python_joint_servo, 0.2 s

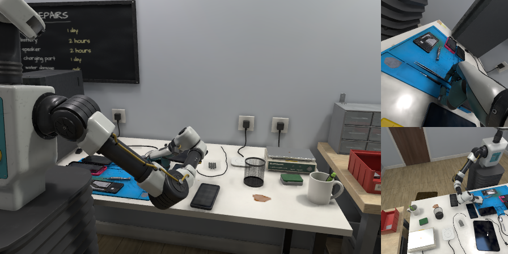R joints 21 42 84 -91 97 95, 421 -268 20, 1 18 -98, 4 98 18, 10, tips 18 29 106, 17 65 108, 6 44 74, -10 40 66, -21 39 60. Torso joints 227. Camera -560 -607 543, 94 18 -29, 19 -98 1
arm.servo_j([0.368, 0.737, 1.464, -1.583, 1.689, 1.653])
arm.gripper.move(0.010)
arm.move_thumb(0.018, 0.029, 0.106)
arm.move_index(0.017, 0.065, 0.108)
arm.move_middle(0.006, 0.044, 0.074)
arm.move_ring(-0.010, 0.040, 0.066)
arm.move_little(-0.021, 0.039, 0.060)
torso.move(0.227)

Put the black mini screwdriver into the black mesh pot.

arm.servo_j([0.358, 0.736, 1.472, -1.582, 1.683, 1.655])
arm.gripper.move(0.008)
arm.move_thumb(0.018, 0.031, 0.106)
arm.move_index(0.018, 0.063, 0.108)
arm.move_middle(0.006, 0.043, 0.074)
